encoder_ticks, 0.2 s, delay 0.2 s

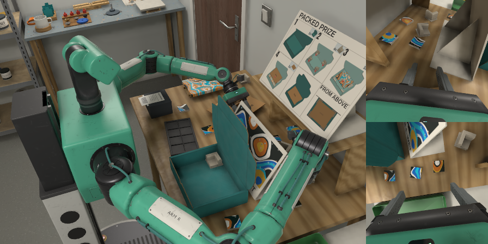R joints 96 65 -85 98 104 -93 -54, 577 -369 175, 1 22 -98, 100 0 1, 110. L joints 76 46 -84 88 124 -47 -58, 678 131 70, 15 -80 -58, -98 -19 0, 46. Torso joints 550. Base. Camera 78 -969 1020, 21 76 -62, 94 -33 -7
3141,2783,1086,3168,3232,995,1430,110,2917,2577,1091,3046,3464,1515,1394,46,550,0,0,2048

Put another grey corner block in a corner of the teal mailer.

3140,2783,1086,3169,3232,996,1430,110,2915,2464,1080,2979,3447,1555,1409,46,551,0,0,2048
